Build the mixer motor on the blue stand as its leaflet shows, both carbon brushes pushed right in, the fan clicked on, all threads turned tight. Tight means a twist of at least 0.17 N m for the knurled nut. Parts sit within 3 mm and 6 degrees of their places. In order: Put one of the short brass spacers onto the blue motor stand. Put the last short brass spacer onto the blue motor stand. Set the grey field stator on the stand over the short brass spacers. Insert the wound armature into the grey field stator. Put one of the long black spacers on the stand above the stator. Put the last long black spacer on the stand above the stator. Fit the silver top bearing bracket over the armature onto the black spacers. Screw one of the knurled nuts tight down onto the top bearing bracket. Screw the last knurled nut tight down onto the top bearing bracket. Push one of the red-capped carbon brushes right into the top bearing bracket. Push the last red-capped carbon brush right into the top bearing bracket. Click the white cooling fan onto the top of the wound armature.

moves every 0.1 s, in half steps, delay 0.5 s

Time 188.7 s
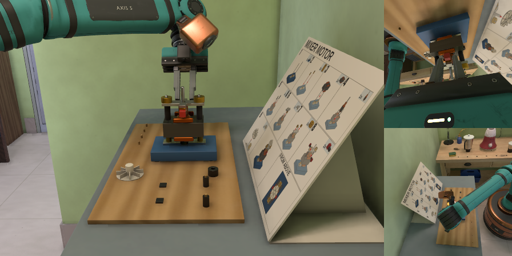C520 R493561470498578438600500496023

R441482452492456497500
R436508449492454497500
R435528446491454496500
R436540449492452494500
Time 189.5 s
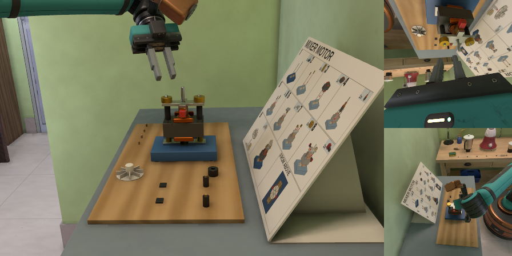C520 R482548460526573437592500538023

R445560457495452494500
R447560457495452494500
R447560457496452492500
R451562459497454493500
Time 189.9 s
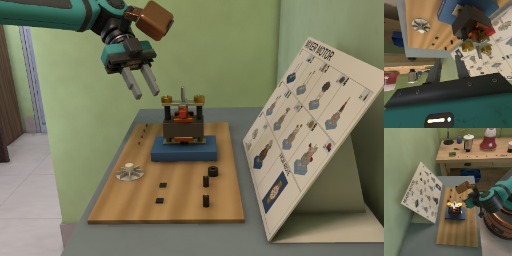C520 R472557452547568444577500564037

R455560459497456493500
R464558463497460493500
R477552467499466494500
R492546473501474496500
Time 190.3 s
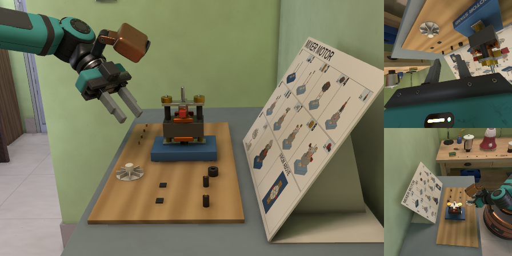C520 R464566446561565454559500580037

R513540477
R530538482
R533530487500498500500
R526522491
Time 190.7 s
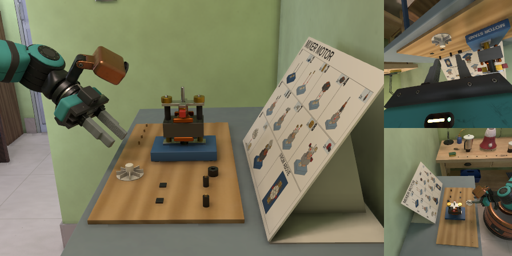C520 R458576439573561470538500593037

R513510495
hold
hold
hold
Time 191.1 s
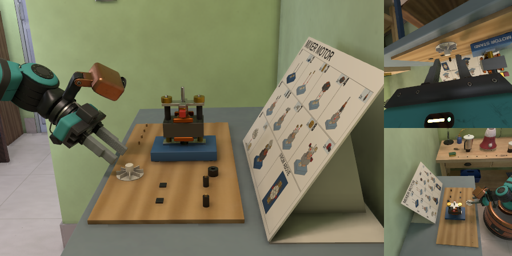C520 R460584436576560476530500596037

R505502496
R509506494
R513508495
R511506495
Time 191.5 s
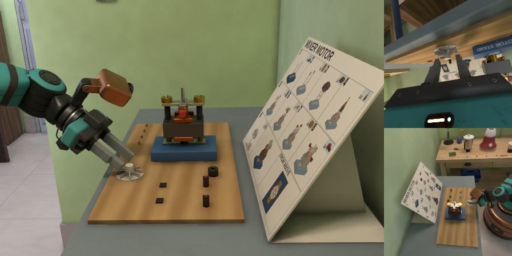C520 R463586435576560476529500596037

R507504497
hold
hold
R498498499500500500463
hold
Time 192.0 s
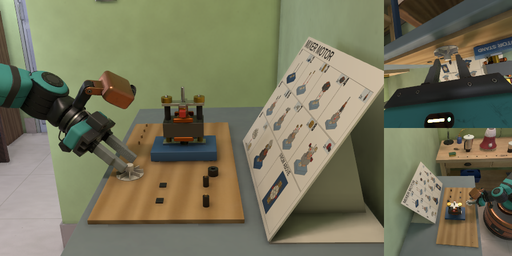C520 R464587434576560476529500596037

hold
hold
R498496499
R498486499
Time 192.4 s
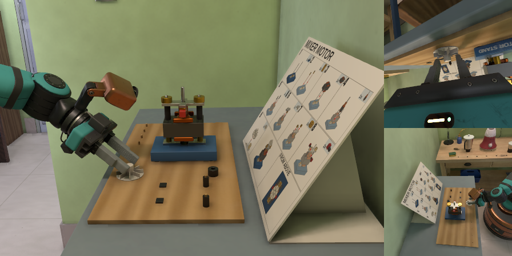C520 R465588434576560476529500596024

R498472499
R500448500500494500500
R502424504500486500500
R508398510500476500500
R513382516501468498500
